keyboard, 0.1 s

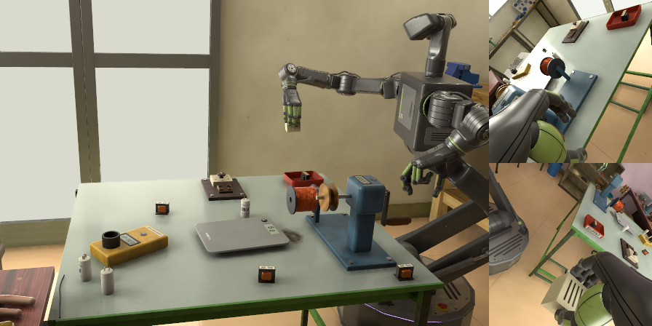R 229 494 2085, 0 100 0, 15 0 -99, 44, tips 16 19 124, 20 78 125, 4 78 126, -12 77 122, -28 74 109. L 482 461 1227, -1 100 1, 96 1 -29, 48, tips 15 -15 124, 24 -78 126, 6 -78 125, -10 -40 66, -22 -39 59. Base. Camera 607, 1 31 95, 100 -4 0

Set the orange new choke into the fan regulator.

R> x15 L> a2 f2 s22 q4
